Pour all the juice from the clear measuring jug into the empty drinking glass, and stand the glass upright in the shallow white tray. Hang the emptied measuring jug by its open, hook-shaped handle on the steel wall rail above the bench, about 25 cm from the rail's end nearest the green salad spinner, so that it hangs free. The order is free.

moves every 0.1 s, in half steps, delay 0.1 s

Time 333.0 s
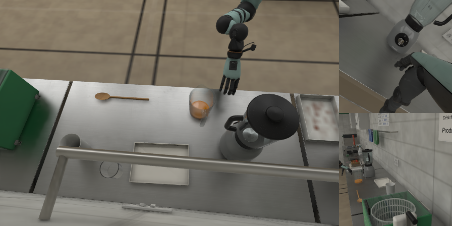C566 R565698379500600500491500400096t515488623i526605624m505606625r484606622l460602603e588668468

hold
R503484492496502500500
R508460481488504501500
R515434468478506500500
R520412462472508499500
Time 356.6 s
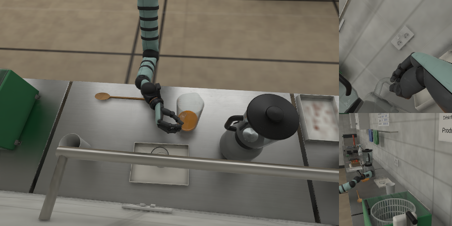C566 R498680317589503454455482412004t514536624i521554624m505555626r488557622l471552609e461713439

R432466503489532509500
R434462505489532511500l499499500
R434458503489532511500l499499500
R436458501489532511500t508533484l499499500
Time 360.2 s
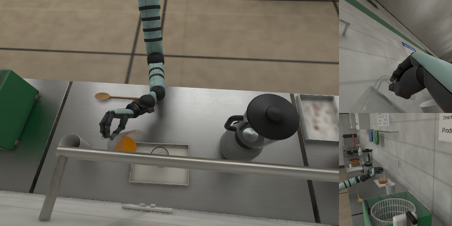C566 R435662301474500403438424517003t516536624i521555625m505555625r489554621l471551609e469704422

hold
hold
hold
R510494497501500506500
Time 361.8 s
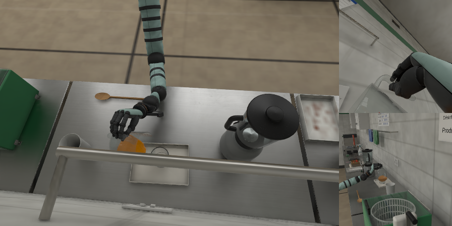C566 R448656298472497404469406512003t516537624i521556625m505555625r489554621l471551609e470703422

R512492497501498510500
R512492495503498510500
R512492497503500510500t504532484i499483492r500499500
R510490497501500510500
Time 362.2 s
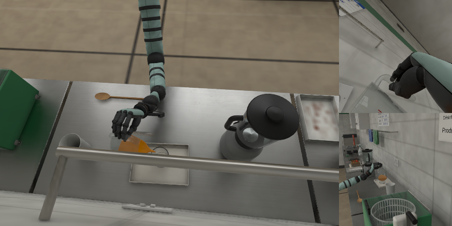C566 R451655297473496404476403510003t516537624i521556626m505555625r489554621l471551609e470704422

R512490497501500510500
R510490497503500508500
R514492497503500508500
R512494497503500510500
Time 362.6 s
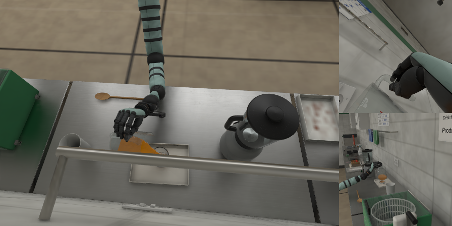C566 R453653296473496404483402509003t516537624i521556625m505555625r489554621l471551609e469704422

R512492495503500510500
R512492495501500510500
R514492497501500510500
R512494497503500510500
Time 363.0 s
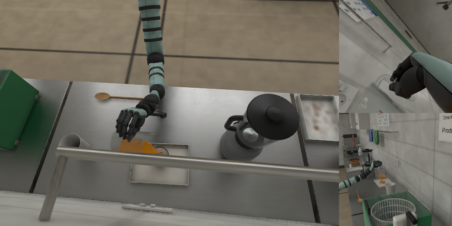C566 R456651295473496404490401507003t516537624i521556625m505555625r489554621l471551609e469703422

R512494497503500508500
R512492497501500508500
R514492497501498510500
R512494497503500510500
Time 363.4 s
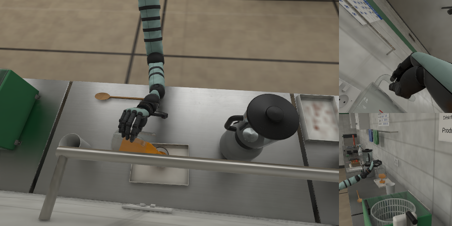C566 R459650295473496404497400505003t516537624i521556625m505555625r489554621l471551609e469703421

R512494497503500510500
R516494496503500510500
R514496495503500510500
R516494494503498510500
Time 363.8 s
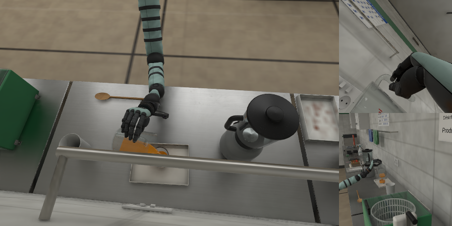C566 R462649294474496404504400503003t516537624i521556625m505555625r489554621l471551609e469703421

R516494496503500512500
R520494496503500514500
R523496494504500516500
R523494494504500516500t503531485
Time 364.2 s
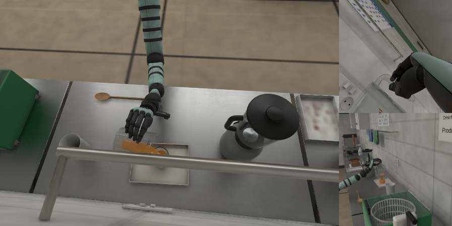C566 R466648293474496403513401500003t516537624i521556625m505555625r489554621l471551609e469703421

R523494494504500516500
R523496494504500518500
R525498493504498518500
R523496494504498516500
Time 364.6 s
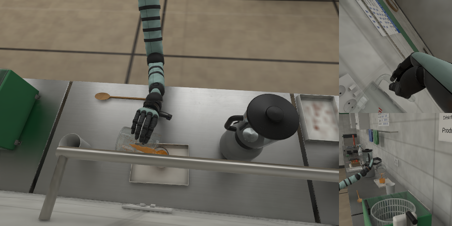C566 R471647291474496403526403497003t516537624i521556625m505555625r489554621l471551609e469702420

R520498496503500512500
R512498497503500508500
hold
hold
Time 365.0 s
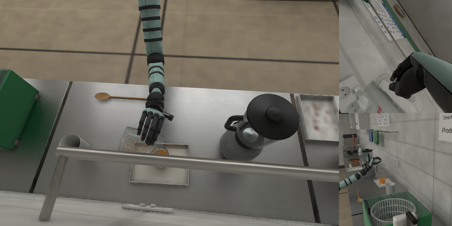C566 R476646290475496403534406495003t516537624i521557625m505555625r489554621l471551609e470701419

R498500500
hold
hold
hold
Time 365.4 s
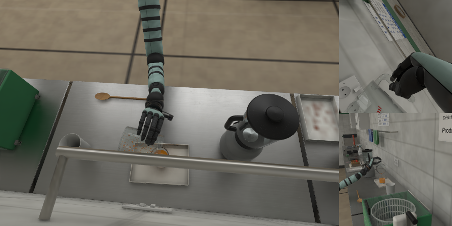C566 R475646290475496403534406495003t516537624i521557625m505555625r489554621l471551609e469701419

hold
hold
hold
hold
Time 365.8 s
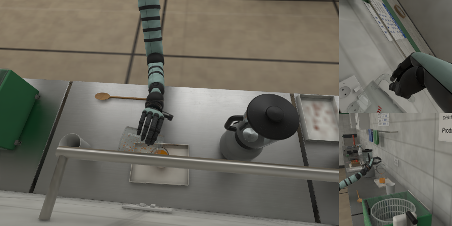C566 R475646290475496403534406495003t516537624i521557625m505555625r489554621l471551609e469701419

hold
hold
Rt502531485i499481491
hold
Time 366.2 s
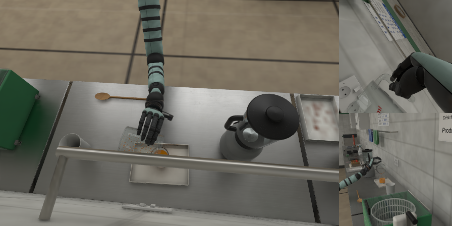C566 R475646290475496403534406495003t516537624i521557625m505555625r489554621l471551609e469701419

hold
hold
hold
R482504502499500486500
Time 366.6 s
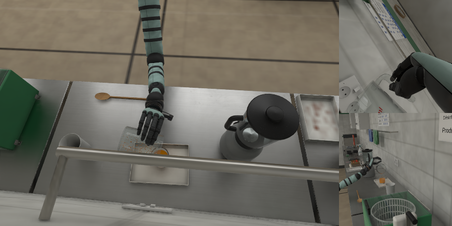C566 R475646290475496403534406495003t515537624i521556625m505555625r489554621l471551609e469701419

R460508504495500472500
R445514508494500462500
R435516511493502454500m500490495r500500501
R433520513491502451500
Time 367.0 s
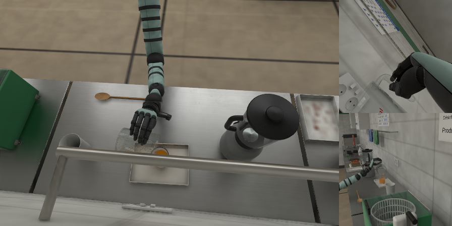C566 R467648291475498403516401498003t515537624i521556625m505555625r489554621l471551609e469702420

R433522515489500449500
R431524515489500449500r500497499
R433526515489502451500
R437528515491502451500
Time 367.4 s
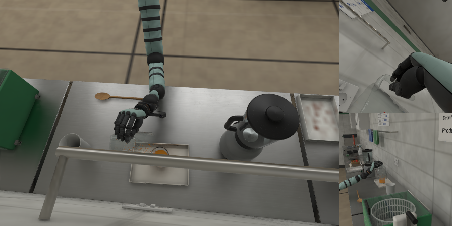C566 R452653295475500403477403506003t515537624i521556625m505555626r489555622l471551609e469703421

R439530514491500449500
R439532514489500449500
R441532514489498449500
R443528512489492451500
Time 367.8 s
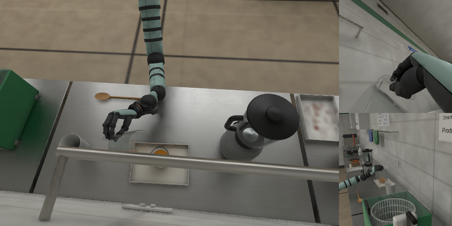C566 R438660299475501403442419514003t514537624i521556625m505555626r489555622l471551609e470703421

R445522510487488453500t504531485i499483492r500496498
R451506509488480457500
R461490508486472461500
R471476515487464467500
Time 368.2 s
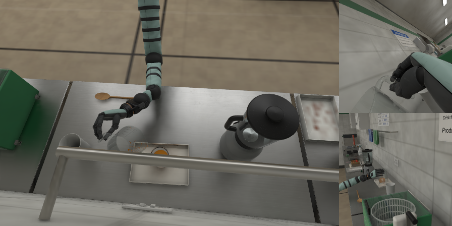C566 R427664301486498401416447513003t514537624i521555625m505555626r488556622l471552609e466704423

R482464522489458475500
R494462539496456482500
R505466550501456488500
R507482548501466490500
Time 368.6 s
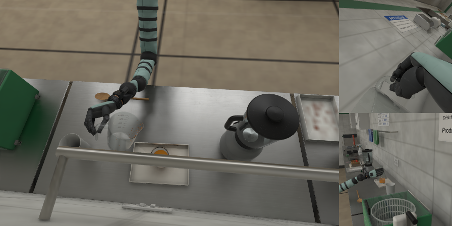C566 R424657306515491402407465489003t514537624i521555625m505556626r488556622l471552609e458709431

R502498538501478492500
R502502520502488496500
R501502506
Rt506531485i499484493m500489494l499500500
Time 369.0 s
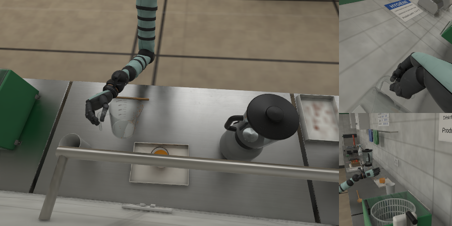C566 R425656315532491406408471472003t514537624i521555625m505556626r488556622l471552609e454712439

hold
hold
hold
hold
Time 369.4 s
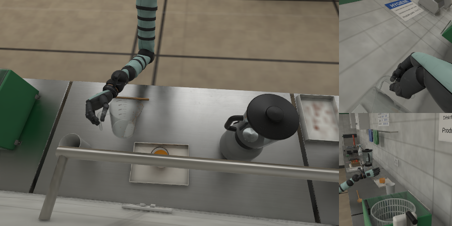C566 R425656315532491406409471472003t514537624i521555625m505556626r488556622l471552609e454712439

hold
B500501500
B500507500
B500518500
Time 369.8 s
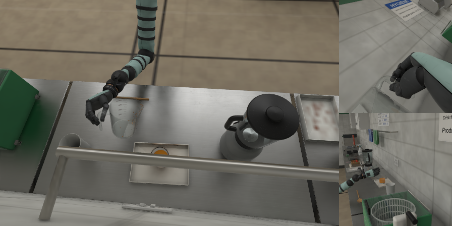C566 R425656315532491406409471472003t514537624i521555625m505556626r488556622l471552609e454712439

B500531500
B500543500
B500552499
B501558499
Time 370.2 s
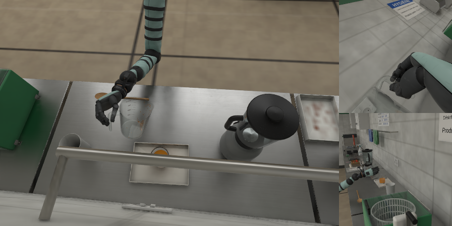C566 R438656314532491406409471472003t514537624i521555625m505556626r488556622l471552609e466712438

B501561500
Rt507530485r500494498l499499500 B500561500
B500557499
B500552499
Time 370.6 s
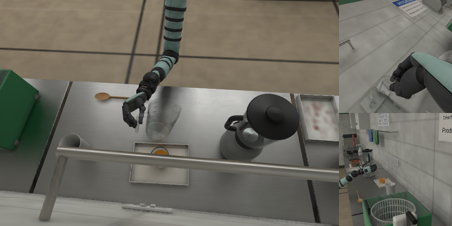C566 R465656311532491406409471472003t514537624i521555625m505556626r488556622l471552609e493712436

Rl499499500 B500544500
Rl499499500 B500534500
Rl499499500 B500521500
Rl499499500 B500509500
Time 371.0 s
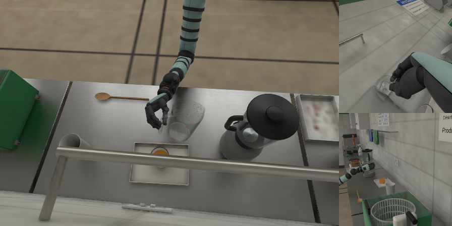C566 R485656310532490406408471472003t515537624i521555625m505555625r488556622l471551609e513712434

Rl499499500
Rl499499500
Rr500494498l499499500
Rl499499500
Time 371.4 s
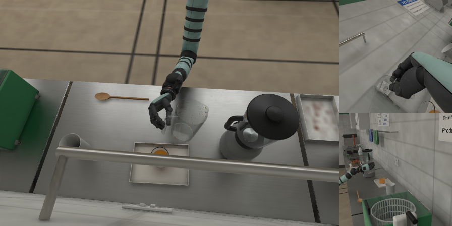C566 R486656310532491406408471472003t515537624i521555625m505555625r488556622l471551609e515712434

Rl499499500
Rl499499500
Rl499499500
Rl499499500
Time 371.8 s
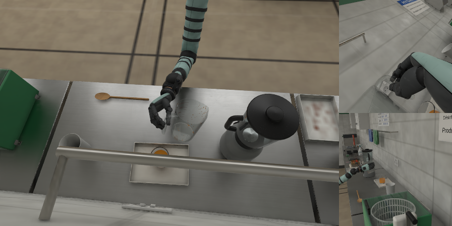C566 R486656310532491406408471472003t515537624i521555625m505555625r489555622l471550609e515712434

Rt506530486l499499500
Rl498499500
Rl498500500
Rr500494497l498500500
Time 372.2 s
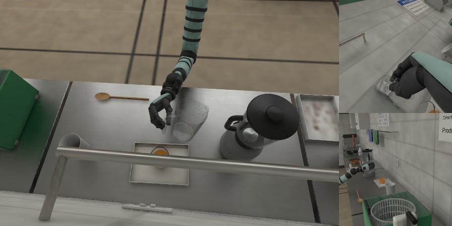C566 R487656310532491406408471472003t515537624i521555625m505555625r489555622l471550609e515712434

Ri499485494l498500500
R498502500l498499499
R494512503502492498500t505530486l498499499
R488524505504484498500i499484493r500495498l498499500
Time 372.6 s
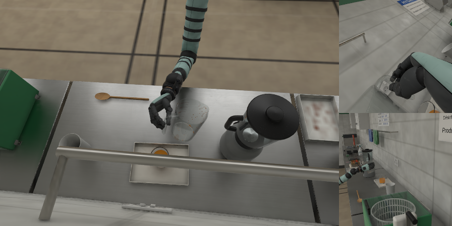C566 R486656310532490406408471472003t515537624i521556625m505555625r489555622l471550609e515712434

R483536508508478497500l498501500
R483544508510472497500l498501500
R479552512512468495500l498500500
R478556518515468490500l498501500
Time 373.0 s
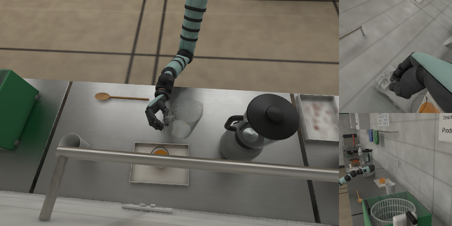C566 R484663311546494412414474456003t515537624i521555625m505555625r489555622l471551608e510713437

R477564529517468488500i499485493l498500500
R478568538519466486500l498500500
R478568544519470486500l499502501
R482566542517476488500
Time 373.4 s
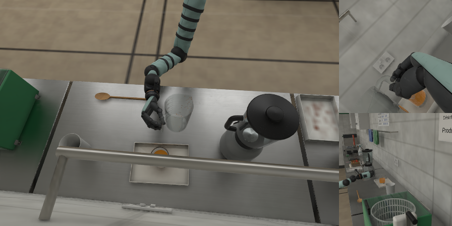C566 R480678318566498425426488434003t515537624i521555625m505555625r489555622l471551608e500711439

R491558529513482491500
R494546517507490493500
R497536506504496498500
R500528502l500499500
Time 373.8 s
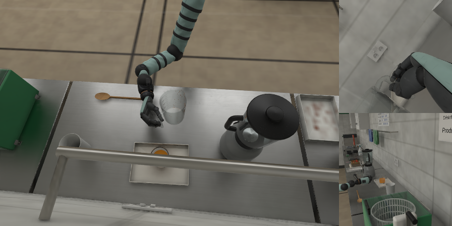C566 R478690326576499435435499424003t515537624i521555625m505555625r489555622l471553609e496711442

R500514500
Rt504523490i499488495m500492496r500496498
Rt501508498i500496499m500497499r500499500
Rt499500500i500500499m500501500r500501500l500501500
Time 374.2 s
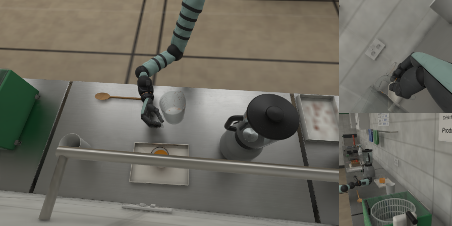C566 R478694326576500435435500424004t515537624i521556625m505555625r489555622l471552609e496711442

Rt500499500i500501500l500502500
Rm500501500r500502500l499502500
Rt500500499i500501500m500501500r500502500l499502500
Rt500498499i500502500m500503500r500504500l499504500
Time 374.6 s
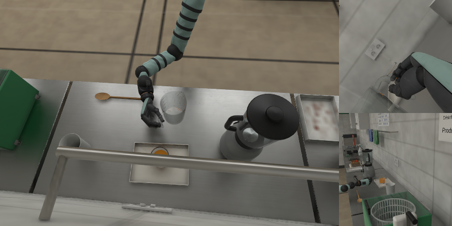C566 R478694326576500435435500424008t515534624i521557625m505557625r488556622l471554609e496711442

Rt500494500i501506500m500507500r499508500l499506500
Rt500490500i501510500m500510500r499508500l498510500
Rt500492501m500509500r499509500
Rt500496500l498508500
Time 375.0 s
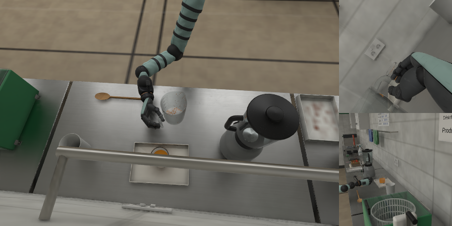C566 R478694326576500435435500424019t515529624i522563625m505563625r488563622l469560609e496711442

Rl499506500
hold
hold
hold
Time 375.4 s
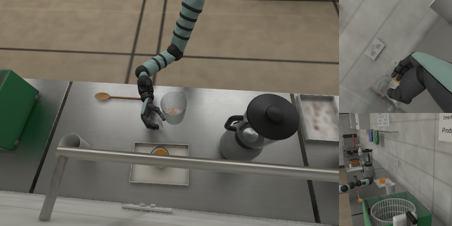C566 R478694326576500435435500424028t515525624i522568625m505568625r487569622l467569609e496711442

hold
R482500516t500496501i500505501m500504500r500504500l499504500
R460500536t500493501i501508501m500508500r499507500l498507500
R441498556498508500500t500490500i501511500m500510500r499510500l498510500
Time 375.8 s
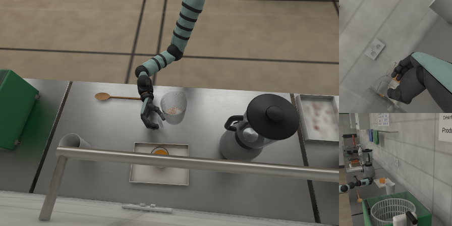C566 R476694327576500435435500424029t515524624i522569625m505569625r487570622l467570609e495711443

R437494569494520501500t500489500i501511500m500511500r499511500l498508500
R454494579490534499500t500488500i501511500m500511500r499511500l498510500
R472490583486546497500t500488500i501511500m500511500r499511500l498508501
R497482587485550495500t500488500i501511500m500511500r499511500l498508500
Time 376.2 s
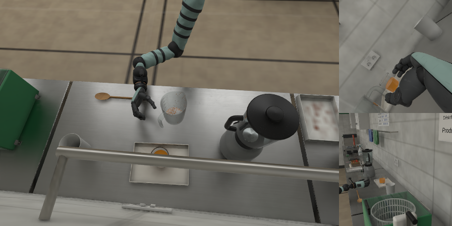C566 R463693342565497424424497435055t515512625i524582626m505582626r486583622l465582609e500715453

R511474589485550495500t500488500i501511500m500511500r499511500l499507498
R531474587487548495500t500488500i501510500m500511500r499511500l498510496
R548482579493544493500t500489499i501511499m500511500r499510500l498510495
R555494561501534492500t500491498i501508499m500510500r499508500l498509496
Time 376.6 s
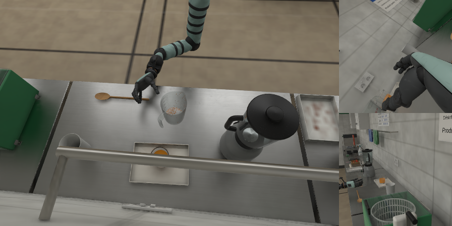C566 R464688360532488406405494468084t515497625i525596626m505596626r485596622l463590609e527721472

R553504545505526493500i501506499r499507499l499506497
R549510529508520495500l499506497
R548514519510514495500
R541514508508512497500
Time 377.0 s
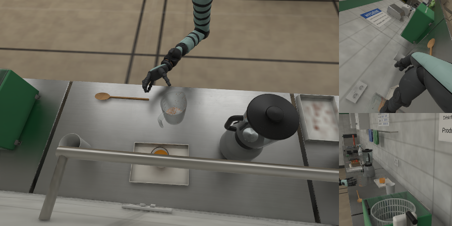C566 R475688371511490401401500489096t515488623i526605625m505606626r484606622l461598605e539718492

R538516498508512501500
R537516490508512501500
R539518484508512501500
R544520479510512501500
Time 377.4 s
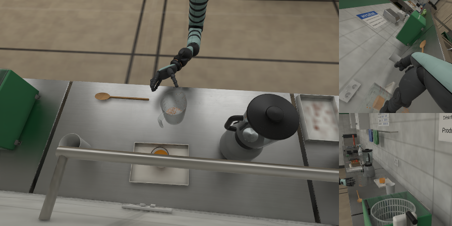C566 R484692372501497400400501498096t515488623i526605625m505606626r484607621l460602603e528717498

R550524479512512501500
R548524475510510501500
R539520470508506499500
R524512475506504499500
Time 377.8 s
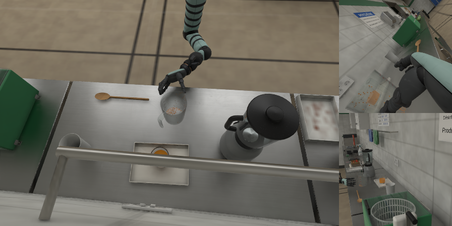C566 R493697367493505400400500507096t515488623i526605625m505606626r484607621l460602603e521720487

hold
hold
hold
hold
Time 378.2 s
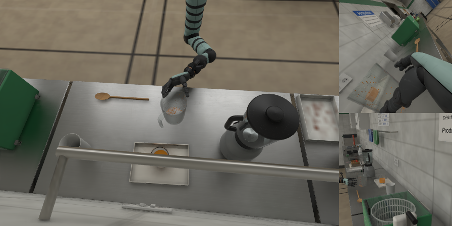C566 R496699364491507401400500509096t515488623i526605625m505606626r484607621l460602603e522720482

hold
hold
hold
hold
